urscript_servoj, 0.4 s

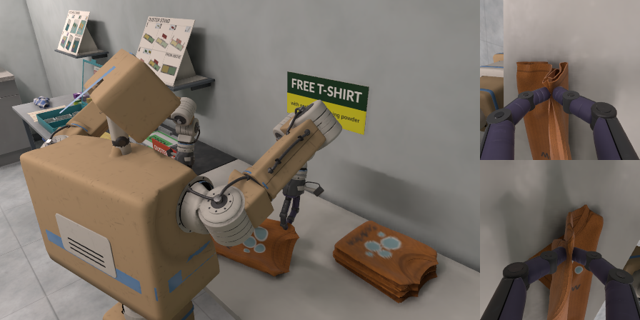R joints 118 16 -130 86 -67 42 -28, 384 -232 905, -29 0 -96, -96 -1 29, 0, tips 0 1 143, 0 18 144. L joints 116 13 -127 86 -66 41 -21, 382 197 898, -28 0 -96, 96 1 -28, 1, tips 0 -1 144, 0 -18 145. Torso joints 451. Base. Camera -443 -657 1579, 73 52 -44, 56 -83 -5
servoj([2.0576, 0.2871, -2.2776, 1.4956, -1.1749, 0.7413, -0.4826]) # right
rq_move(255) # right
set_thumb([0.000, 0.001, 0.143]) # right
set_index([0.000, 0.018, 0.144]) # right
servoj([2.0275, 0.2221, -2.2227, 1.4964, -1.1594, 0.7106, -0.3666]) # left
rq_move(254) # left
set_thumb([0.000, -0.001, 0.144]) # left
set_index([0.000, -0.018, 0.145]) # left
set_torso([0.451])
set_base([0.000, 0.000, 0.0000])

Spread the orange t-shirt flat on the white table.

servoj([2.0339, 0.2736, -2.2869, 1.4661, -1.1615, 0.7196, -0.4870]) # right
set_thumb([0.000, 0.023, 0.128]) # right
set_index([0.000, -0.017, 0.125]) # right
servoj([2.0083, 0.2079, -2.2375, 1.4594, -1.1483, 0.7030, -0.3846]) # left
rq_move(255) # left
set_thumb([0.000, -0.024, 0.128]) # left
set_index([0.000, 0.017, 0.125]) # left
